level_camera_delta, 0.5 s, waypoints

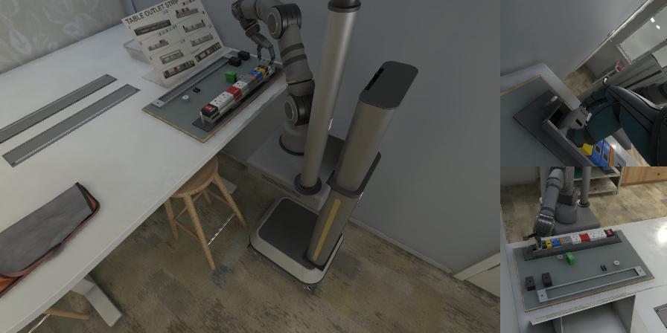R 35 529 1037, -1 100 -2, 81 0 -59, 40, tips 13 13 104, 18 65 105, 4 66 105. Base. Camera 1607, -5 77 64, 100 6 0

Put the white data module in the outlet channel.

R500519500500500500484t503537486i499475493m500486496 B500500500
